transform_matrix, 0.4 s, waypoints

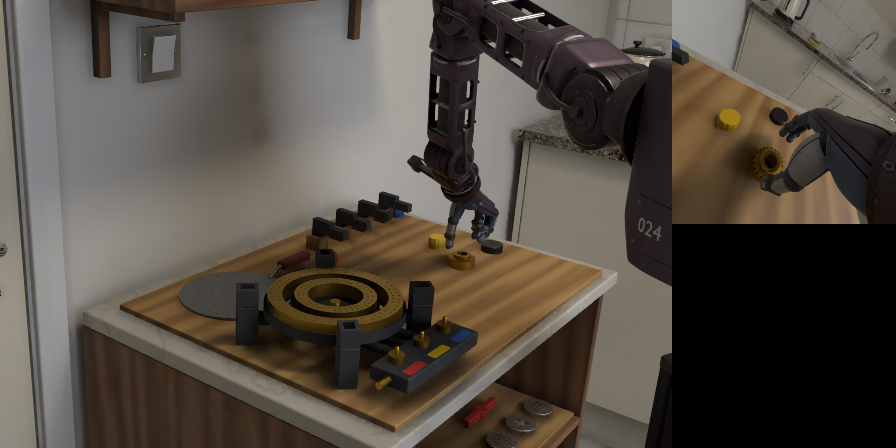R -60 -588 61, 3 -14 -99, -98 -17 0, 57, tips 13 5 104, 20 74 106, 5 74 105, -8 33 56, -18 33 50. Base. Camera 846 595 613, -45 -82 -34, -88 46 5
matrix: 0.172 -0.985 0.028 -0.060 -0.975 -0.174 -0.135 -0.588 0.138 -0.004 -0.990 0.061; gripper: 0.057; thumb: 0.013 0.005 0.104; index: 0.020 0.074 0.106; middle: 0.005 0.074 0.105; ring: -0.008 0.033 0.056; little: -0.018 0.033 0.050
base: 0.000 0.000 0.000

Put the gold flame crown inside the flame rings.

matrix: 0.172 -0.985 0.020 -0.059 -0.976 -0.173 -0.135 -0.588 0.137 0.004 -0.991 0.028; gripper: 0.043; thumb: 0.013 0.013 0.105; index: 0.020 0.067 0.106; middle: 0.005 0.065 0.105; ring: -0.008 0.034 0.056; little: -0.017 0.033 0.050
